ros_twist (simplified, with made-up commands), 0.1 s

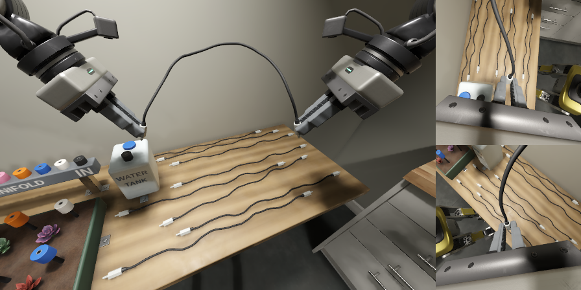R 383 -171 273, 13 46 -88, 97 -24 2, 12. L 374 161 272, 12 -46 -88, -96 -27 0, 11. Base. Head 0 40. Camera 125 0 438, 77 0 -64, 0 -100 0

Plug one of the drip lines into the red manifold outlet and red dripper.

right_twist: {linear: {x: 0.002, y: 0.023, z: 0.027}, angular: {x: 0.19, y: -0.01, z: -0.11}}
right_gripper: {position: 0.000}
left_twist: {linear: {x: 0.026, y: 0.003, z: 0.025}, angular: {x: -0.17, y: -0.02, z: 0.04}}
left_gripper: {position: 0.000}
cmd_vel: {linear: {x: 0.000, y: 0.000}, angular: {z: 0.00}}
head: {pan: 0.00, tilt: 0.00}
